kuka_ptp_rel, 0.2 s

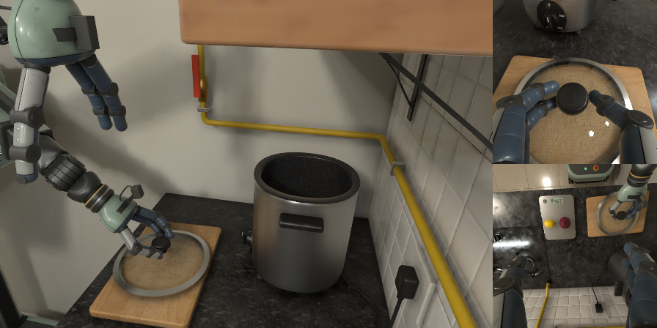R joints 1 115 237 0 -115 -91, 646 -177 406, 0 0 -100, 0 100 0, 126, tips 0 -75 146, 12 74 147, -12 74 147. L joints -22 72 20 -38 -35 143, 616 35 70, 72 8 -68, 11 -99 0, 38, tips 0 27 145, 12 -29 147, -12 -26 146. Torso joints 715. Camera 908 -484 552, -17 88 -44, 98 20 2

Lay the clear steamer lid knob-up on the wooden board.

L: PTP_REL {A1 0.00, A2 0.24, A3 -0.8, A4 0.20, A5 -0.18, A6 -0.24}
L: GRIP(72.4)
L: SET_thumb({thumb_x 0.0, thumb_y 21.0, thumb_z 0.1})
L: SET_index({index_x 0.0, index_y -20.9, index_z -0.9})
L: SET_middle({middle_x 0.0, middle_y -22.6, middle_z 0.0})
